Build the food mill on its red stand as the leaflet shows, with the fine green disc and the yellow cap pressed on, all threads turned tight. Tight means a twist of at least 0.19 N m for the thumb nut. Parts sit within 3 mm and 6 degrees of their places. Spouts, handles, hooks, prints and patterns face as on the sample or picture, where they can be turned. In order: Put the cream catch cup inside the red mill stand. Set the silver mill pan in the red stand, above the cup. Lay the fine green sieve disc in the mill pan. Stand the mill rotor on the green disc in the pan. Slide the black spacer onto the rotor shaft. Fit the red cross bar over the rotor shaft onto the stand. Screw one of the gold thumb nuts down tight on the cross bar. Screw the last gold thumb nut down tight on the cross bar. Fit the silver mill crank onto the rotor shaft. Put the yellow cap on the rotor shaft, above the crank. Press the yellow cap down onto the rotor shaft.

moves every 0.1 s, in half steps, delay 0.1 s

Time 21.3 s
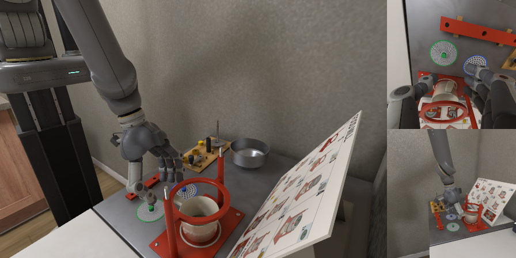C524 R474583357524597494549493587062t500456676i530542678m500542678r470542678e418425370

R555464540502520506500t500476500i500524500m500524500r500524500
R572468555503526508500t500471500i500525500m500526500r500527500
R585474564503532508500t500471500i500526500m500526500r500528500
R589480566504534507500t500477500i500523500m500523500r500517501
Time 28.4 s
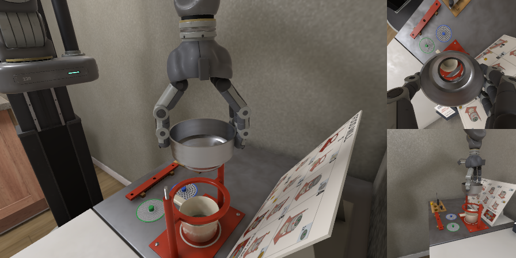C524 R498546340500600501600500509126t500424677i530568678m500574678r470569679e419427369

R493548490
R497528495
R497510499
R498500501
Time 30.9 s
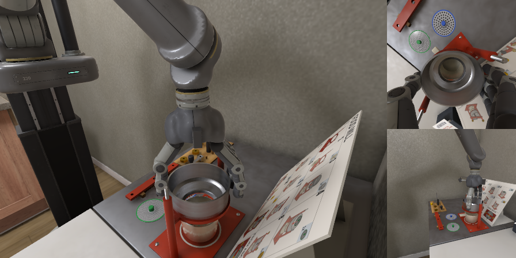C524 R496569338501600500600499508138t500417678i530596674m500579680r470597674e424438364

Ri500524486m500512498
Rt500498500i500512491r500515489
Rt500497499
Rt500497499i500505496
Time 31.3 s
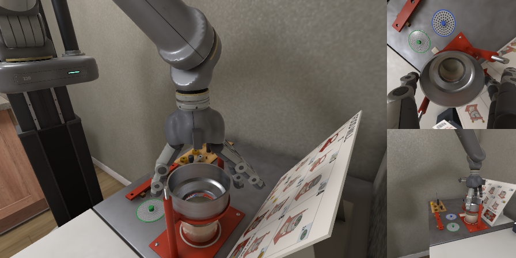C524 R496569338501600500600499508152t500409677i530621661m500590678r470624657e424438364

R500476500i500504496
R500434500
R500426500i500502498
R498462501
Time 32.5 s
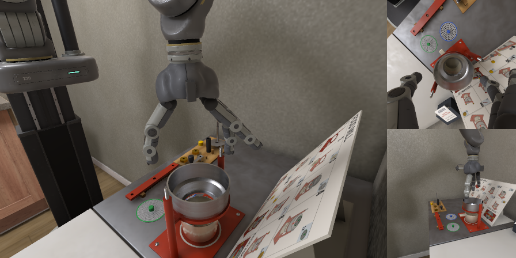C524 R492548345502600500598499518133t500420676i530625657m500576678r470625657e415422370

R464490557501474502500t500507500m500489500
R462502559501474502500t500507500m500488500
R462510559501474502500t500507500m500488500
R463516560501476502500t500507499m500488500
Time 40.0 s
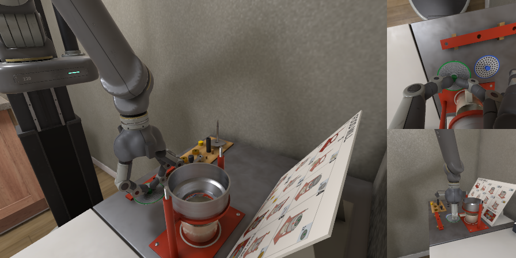C524 R464579353500600499580501560004t500492664i530625657m500519666r470623658e412426363

R521396491501510502500
R534398482501516502500
R548406475501526502500
R567428468501536502500
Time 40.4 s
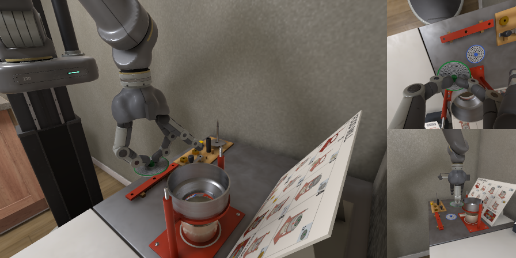C524 R471557349499600499587501549004t500492664i530625657m500519666r470623658e405416368

R583456462499542503500
R588496459499542503500
R582528461499540503500e562568481
R558548469498530501500
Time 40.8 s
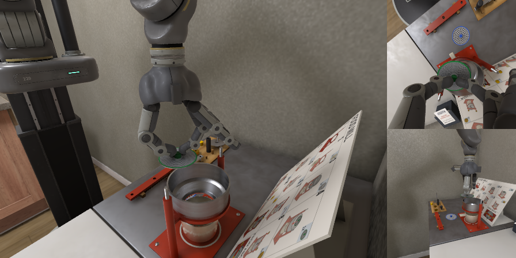C524 R489554341497600500598503520004t500492664i530625657m500519666r470623658e416426367

R539554479500520500500
R522546490499512498500
R510534493499506498500
R503518498
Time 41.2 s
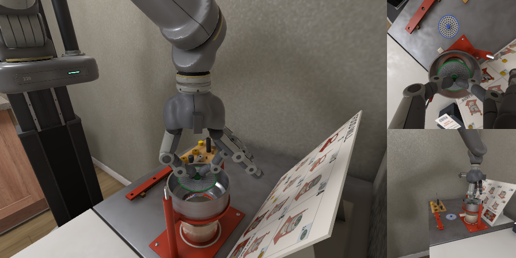C524 R495564338496600501600504509004t500492664i530625657m500519666r470623658e423436365

hold
R500500500
hold
hold
R499516498498500501500
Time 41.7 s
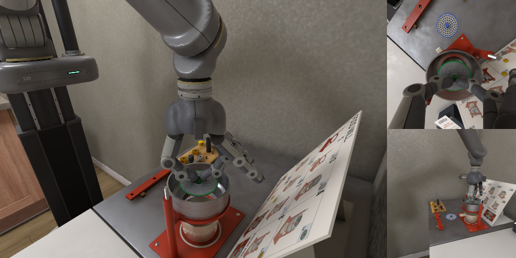C524 R495565338497600500600503509004t500492664i530625657m500519666r470623658e423436365

R501532497497500502500
R501538497
R501532497498500501500
R499526498
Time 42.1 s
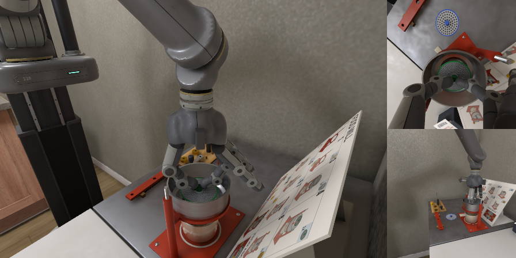C524 R495571337495600499599505509004t500492664i530625657m500519666r470623658e426441364

R498522501
hold
R500502500
hold
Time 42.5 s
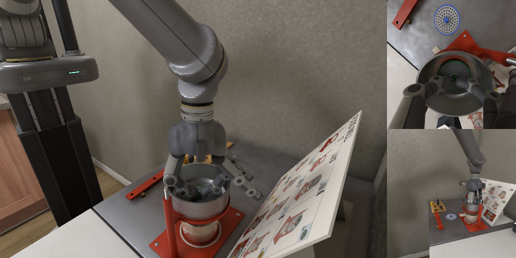C524 R495575337495600499599505509004t500492664i530625657m500519666r470623658e427443364

hold
hold
Rt500502502m500498501
hold
hold
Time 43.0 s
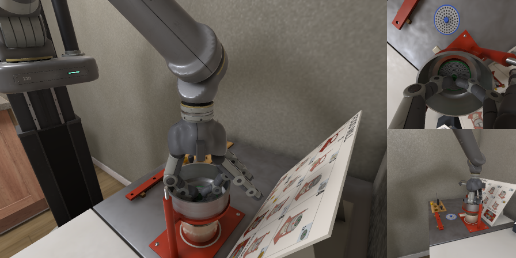C524 R495575337495600499599505509002t500492666i530625657m500519667r470623658e427443364

Rt500503501
Rt500504499m500499500
hold
Rt500502499
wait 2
Rt500488496m500495493
Rt500481494m500504493
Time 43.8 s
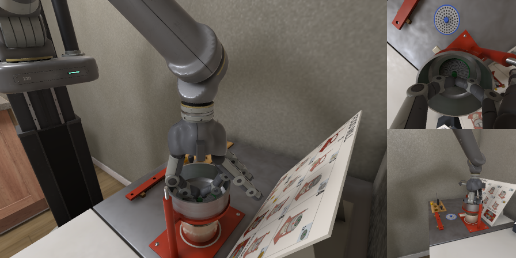C524 R495575337495600499599505509000t500496666i530625657m500517667r470623658e427443364

Rt500481494m500509494
Rt500484496
Rt500482498m500513500
Rt500482500m500514502
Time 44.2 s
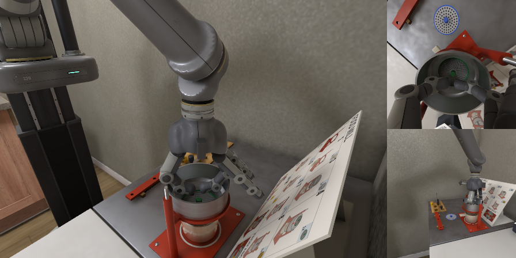C524 R496574337496600498599505509009t500483657i530625657m500516658r470623658e427442364

R496510501t500481502m500516503
Rt500482502m500518504
Rt500482503m500520505
Rt500481504m500522506
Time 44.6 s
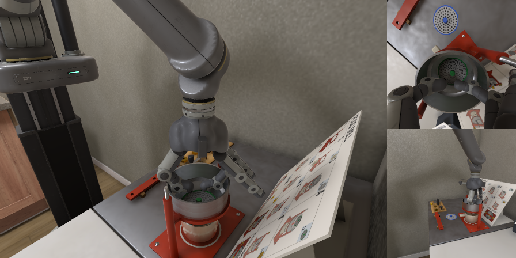C524 R496573337496600498599504509014t500477654i530625657m500515656r470623658e427442365

Rt500481505m500524506
Rt500481505m500526506
Rt500480506m500527506
Rt500479506m500528506
Rt500478507m500529506
Rt500479507m500530506
Rm500532507
Rm500533507
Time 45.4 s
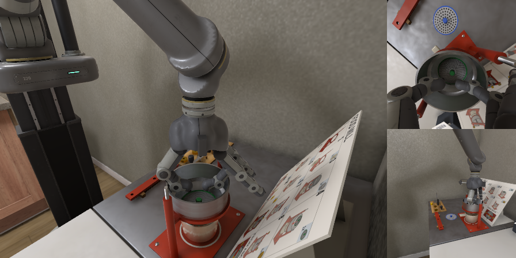C524 R496572337496600498600504509020t500476655i530625657m500520659r470623658e427442365

Rt500480506m500534506
Rt500480506m500535505
Rt500481506m500535505
Rm500536505
Rm500536505
Rm500536504
Rm500536504
Rt500479506m500537504
hold
Rm500537504
Rm500538504
Rt500478506
hold
Rm500538503
hold
Rt500477506
hold
hold
hold
Rt500476506
hold
hold
hold
hold
Rt500475506
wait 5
Rt500474506
hold
R496508501
R496484501
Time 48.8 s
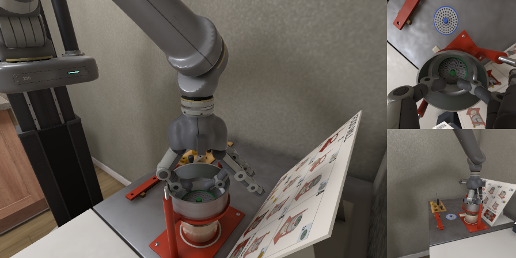C524 R496572337496600498600504509023t500477655i530625657m500523660r470623658e427441365

R496462501t500476505m500535503
R496448501501500502500m500528503
R504440517501490502500t500496501i500499501m500495499r500501499
R512442547500474500500t500509499i500495504m500475496r500498501
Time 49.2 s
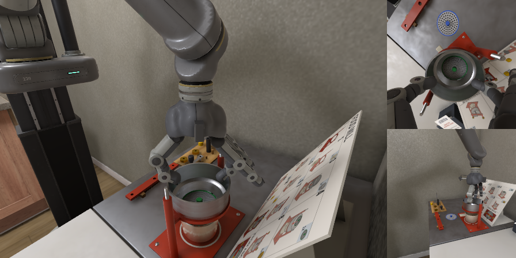C524 R495563338495600499599505510080t500454660i530625657m500558664r470623658e424434367

R516454576500458500500t500516497i500501500m500475496r500501498
R520470592500448500500t500507499i500501499m500490500
R522482598502444499500t500504498i500501500m500496501r500504496
R520490599502442499500t500502499i500494505m500495500r500501499
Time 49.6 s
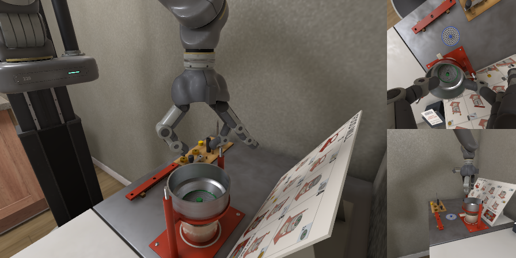C524 R499554355497600497591504542046t500464660i530624657m500534662r470619662e423426374

R520494599502442499500t500503500i500493506m500493499r500496503
R522496598503442498500i500492506r500494505
R522500598503442498500t500498500i500505496m500495499r500509493
R519504598502444499500t500506499i500507494m500496499
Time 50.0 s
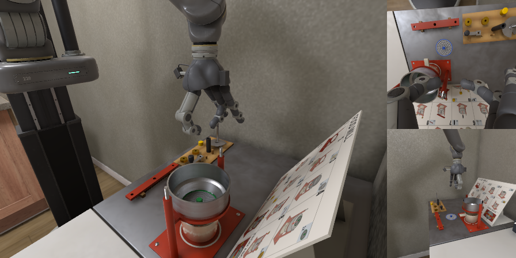C524 R504552377499600498563502578038t500467659i530617663m500528661r470612667e426424379

R521506601503444501500t500501499i500506495m500494498r500510491e522512515
R521510601503442501500t500505499i500502498m500499499r500505496
R520512597504442499500t500501499i500502498m500498499
R522514598504442499500t500503499i500501499m500496499r500497503
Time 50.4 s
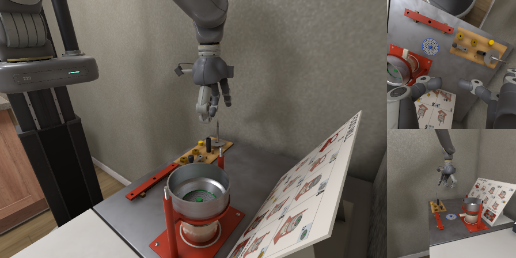C524 R508554399500600499523501597031t500469658i530622660m500524660r470625657e431427383

R522516598502444499500t500499500i500503497m500499500r500499500
R523520600503444501500t500502499i500502498m500498499r500499501
R520524597503444501500t500502501i500505496m500503501r500502498
R520532592503446501500
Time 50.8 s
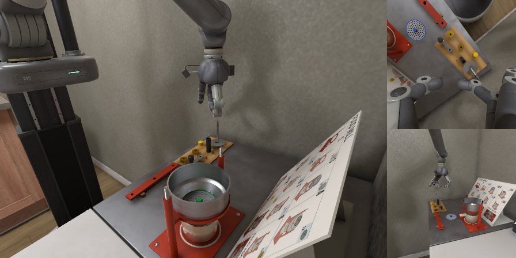C524 R513558421499600501479499598028t500470657i530621661m500522659r470624658e440434390

R518536582503452501500
R514540565503462501500t500501500i500501499
R511540546502474499500
R505534530502484499500
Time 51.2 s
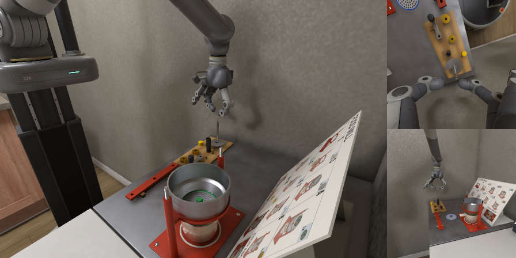C524 R517566437497600502448497585029t500472658i530625657m500525660r470624657e447443397

R503522515502490499500
R501510504
hold
hold
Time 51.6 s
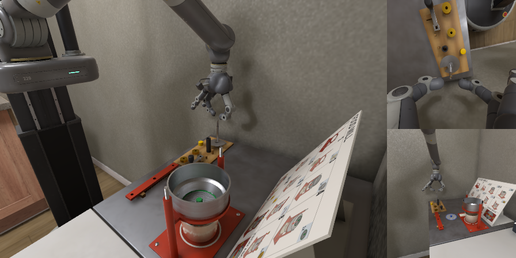C524 R518570441498600503442497582029t500472658i530625657m500525660r470624657e449445398

hold
hold
R501520502t500501500m500499500
R499540503t500503499i500497502m500496499r500498502
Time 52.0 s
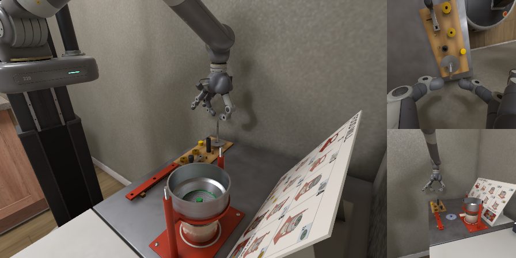C524 R518571441498600503443497582029t500472658i530625657m500525660r470624657e449445398

R499550503t500504500i500500499m500497500r500501500
R500546500t500501499i500500499m500498499r500500501
R500538500502500499500t500503499i500498502m500496498r500497503
R500530500t500499500i500501500m500499500r500500499
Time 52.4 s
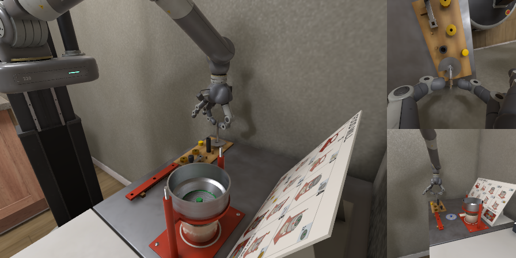C524 R518582441498600503443496582022t500475657i530623657m500521659r470623658e452453399

R499516498t500501500i500500501m500497500r500499501
Rt500502501i500502499m500501502r500502498
Rt500501500i500499500m500499500r500501499
Rt500502500i500500499m500501500r500501499
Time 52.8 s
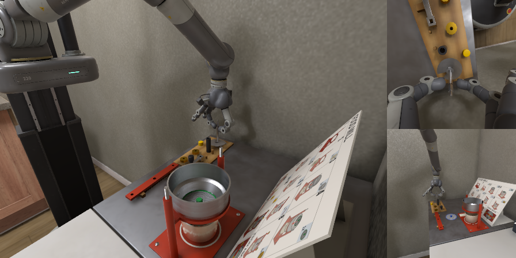C524 R518584441498600503443496582020t500476658i530623658m500520660r470624658e452454399

Rt500501500i500502498m500501500
R500500500
Rt500504500i500505496m500496500
Rt500505500
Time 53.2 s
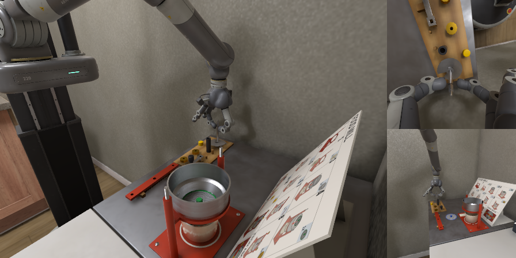C524 R518584441498600503443496582019t500478658i530622659m500520660r470625657e452454399

Rm500495500
Rt500504500m500496500
Rt500503500m500496500
Rt500503500m500495500
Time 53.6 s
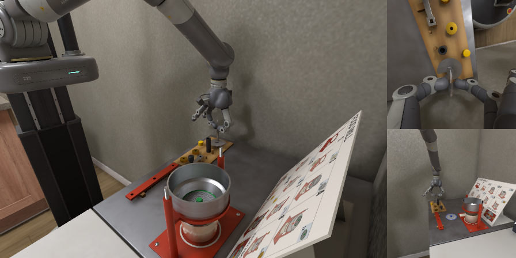C524 R518584441498600503443496582009t500482658i530625657m500514660r470625657e452454399

Rt500504500
Rt500500499m500499500
Rt500503498i500498502m500495497r500497503
Rt500506496i500494505m500490494r500493506
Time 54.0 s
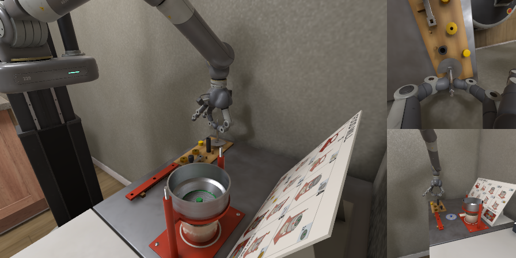C524 R518584441498600503443496582006t500483658i530625657m500513660r470624657e452454399

Rt500508495i500492506m500487492r500493506
Ri500492506r500492506
Rt500509495i500492506m500487493r500492506
Rt500508496i500492505r500492506
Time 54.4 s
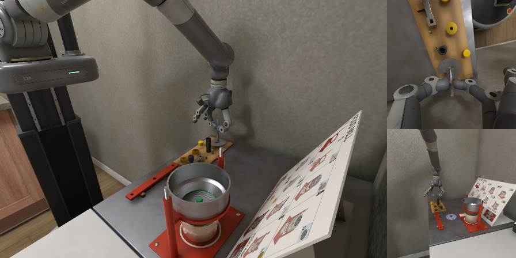C524 R518584441498600503443496582003t500484657i530615664m500511659r470615665e452454399

Ri500492505r500492505
Ri500492505r500492505
R500496500i500492505r500492505
R500480500i500492505r500492505
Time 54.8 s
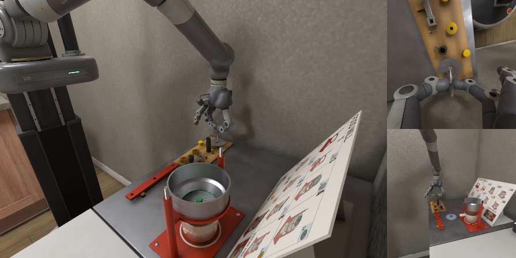C524 R518584441498600503443496582003t500484657i530605671m500511659r470606671e452454399

R499462498i500492504r500493504
R497444492500504500500i500493504r500496502e482464488
R496428486500510500500e477456484
R494410473500518500500i500496502r500498501
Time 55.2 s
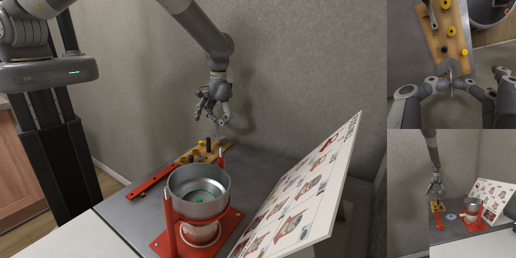C524 R517572439499600503446496584003t500484657i530597676m500511659r470599675e449446396

R490398456500528500500
R487400439501538502500
R484410424501548502500
R483422413501554502500
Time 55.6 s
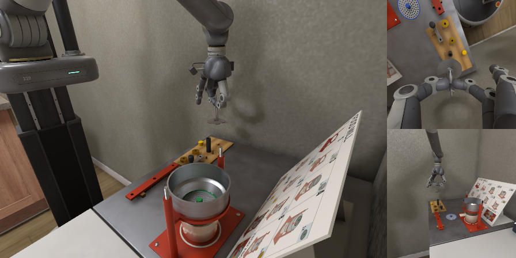C524 R515551427500600504471496596003t500484657i530594677m500511659r470598675e438430390

R480430408499558503500
R481440405499562503500
R481452405500562500500
R480460403500560500500
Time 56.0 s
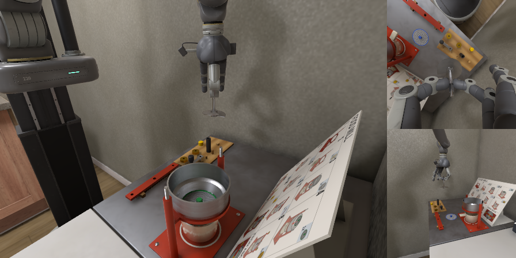C524 R511538406502600504517496598003t500484657i530594677m500511659r470598675e426420385

R480466403501560502500
R480472403501560502500e467484479
R482478404500560500500e471488481
R482486404498560501500e476490485
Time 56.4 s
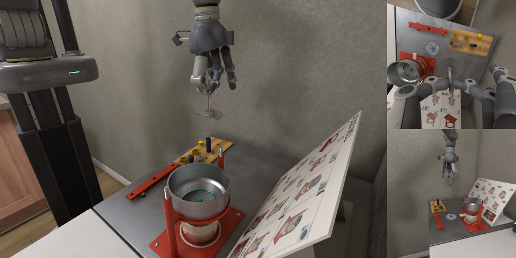C524 R506532385503600504559495580003t500484657i530594677m500511659r470598676e417415381

R481490405498560501500
R481498405500560500500
R481506405500560500500
R480518403498560501500
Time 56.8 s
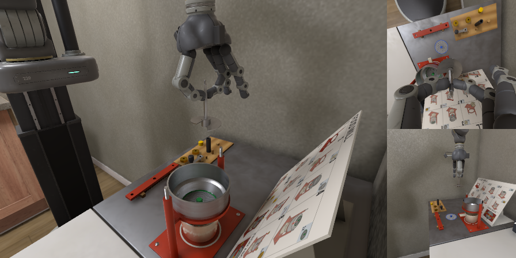C524 R502531364504600502589496545003t500484657i530594677m500511659r470598676e414415377

R481530405498560501500
R483548413500556500500
R484564422499550498500
R489572443499536498500
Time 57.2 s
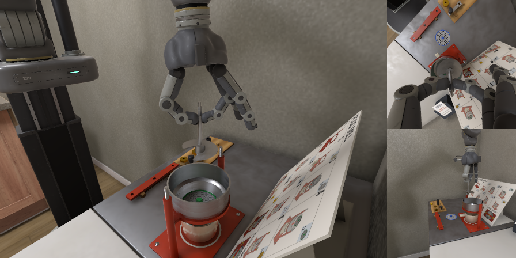C524 R498542344504600500600496503003t500484657i530594677m500511659r470598676e416421372

R492568467499522498500
R495554482497512499500
R498538489497506499500
R498518494
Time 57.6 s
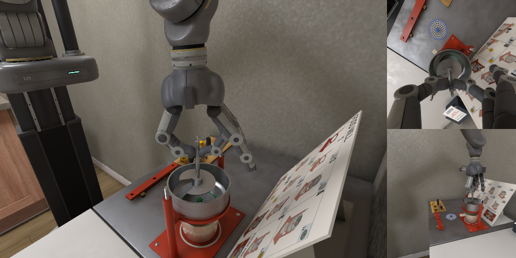C524 R497554338504600499599496491003t500484657i530594677m500511659r470598676e419428368

R499504498500500500500
hold
hold
R501500502
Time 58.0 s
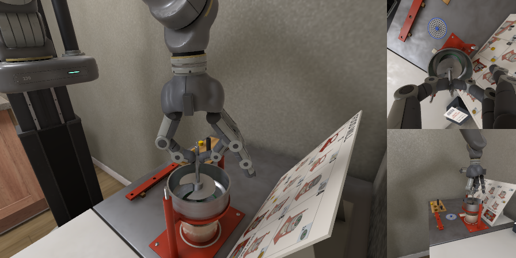C524 R497555338504600499599496490003t500484657i530594677m500511659r470598676e420428368

hold
hold
hold
R497514499502504496500
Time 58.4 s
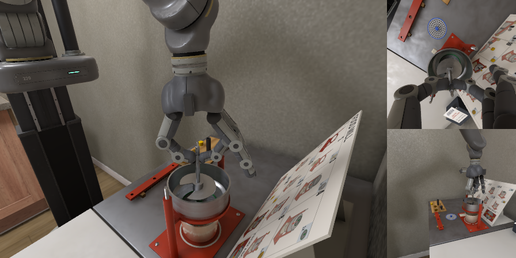C524 R497555338504600499599496491003t500484657i530594677m500511659r470598676e420428368

R497530499504508495500
R499538498504508495500
R502536499
R500528500
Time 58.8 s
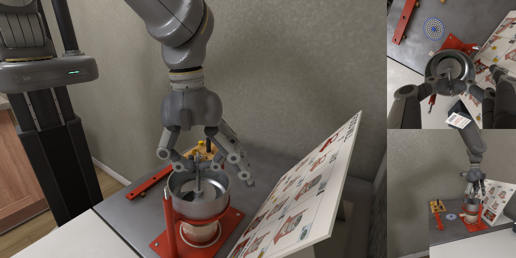C524 R497562338507600501599493486003t500484657i530594677m500511659r470598676e420431366

R498518501
R497510499
hold
R500498500
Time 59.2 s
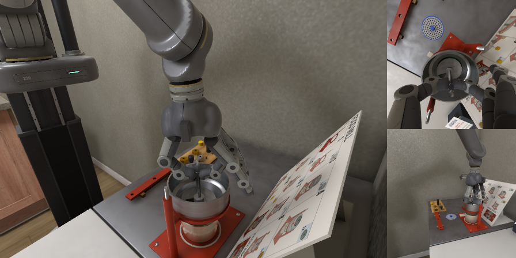C524 R497565338507600501599493486003t500484657i530594677m500511659r470598676e421433365

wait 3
Rt500504498m500493496
Rt500500499m500499500
Rt500498500m500501500
Rt500497500m500502500
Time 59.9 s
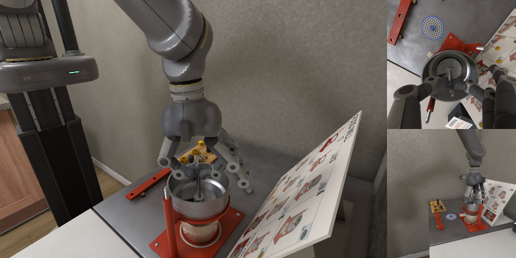C524 R497565338507600501599493486006t500483658i530594677m500513660r470598676e421433365

Rt500496500m500504500
Rt500492501i500509496m500509500r500508496
Rt500486501i500517491m500516500r500515491
Rt500488501i500517490m500513500r500520487
Rt500492501i500515490r500517488
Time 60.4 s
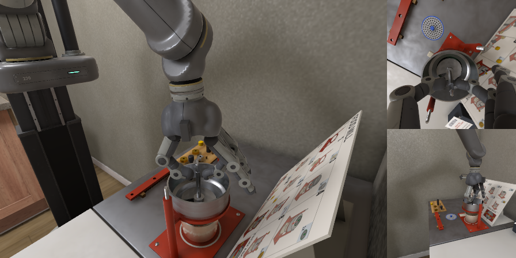C524 R497565338507600501599493486027t500473658i530606671m500524660r470607670e421433365

Rt500497500i500513490r500512491
Ri500512491r500507494
Ri500508493r500504496
Ri500505496
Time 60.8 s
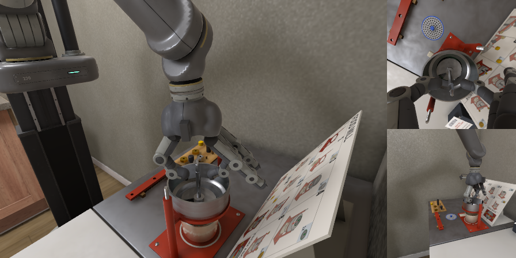C524 R497565338507600501599493486037t500468658i530622660m500529660r470622660e421433365

Rr500504496
hold
Rr500505496
R500488500r500505496
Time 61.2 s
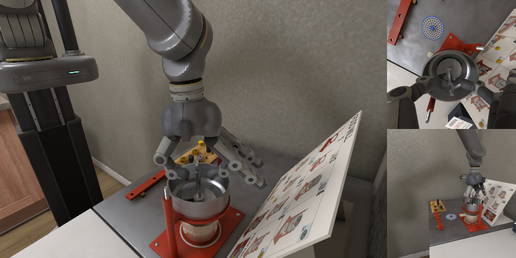C524 R497565338507600501599493486037t500468658i530625657m500529660r470622660e421433365

R500464500
R499444503r500501499
R501438509r500501499
R503448534
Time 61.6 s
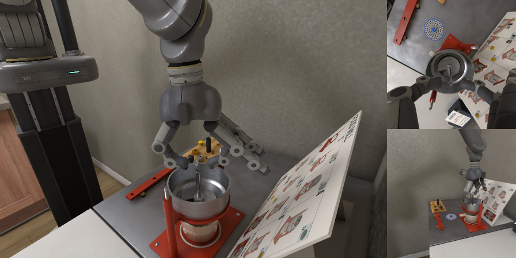C524 R497555339508600501599493486037t500468658i530625657m500529660r470624658e418427367

R508466571
R513484599e508472541
R514498613499500503500e515478545
R514508615
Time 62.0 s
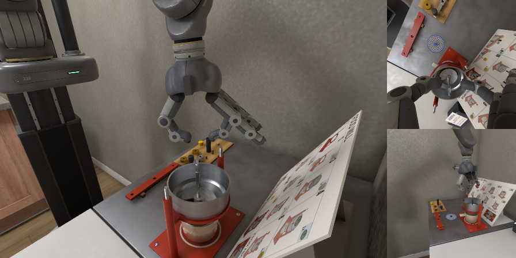C524 R499550358507600501599493486037t500468658i530625657m500529660r470624658e419420376

R515510614
R515514614
R513520614
R511526612499500503500
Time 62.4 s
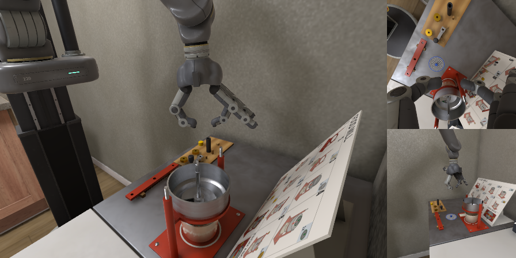C524 R503554384506600500599494486037t500468658i530625657m500529660r470624658e425418387

R513528611
R515534610
R514540608
R511550600500500500500
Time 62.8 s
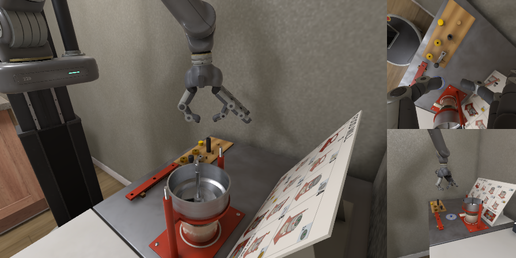C524 R506561408505600500599495486037t500468658i530625657m500529660r470624658e434421399

R512558590
R509562575500500500500
R506562553
R505556533
